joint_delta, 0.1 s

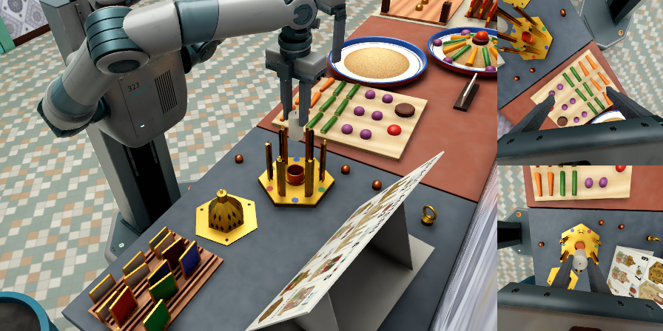R joints 132 0 -114 70 -43 86 -30, 593 73 212, 0 0 -100, 100 0 0, 34. L joints 151 51 -124 105 -52 98 -64, 482 340 241, 0 0 -100, -94 34 0, 128. Torso joints 487. Base. Camera 1076 -572 794, -53 52 -67, 75 66 -8

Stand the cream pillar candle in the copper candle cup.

R496501498508496491503490 B500500500
